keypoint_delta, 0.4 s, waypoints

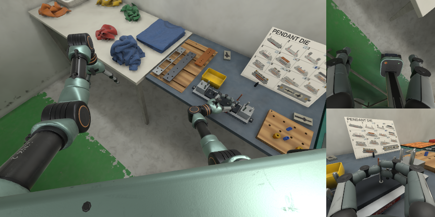R 378 660 440, 92 0 40, 40 0 -92, 0, tips 0 -9 129, 12 8 131, -12 8 131. L -318 590 497, 0 100 0, 99 0 14, 126, tips 0 75 145, 12 -74 147, -12 -74 147. Base. Camera 736, 0 87 50, 100 0 0

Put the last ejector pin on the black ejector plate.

R500500500497500505502500495t500497500i500503500m500504500 L500500500 B500500500
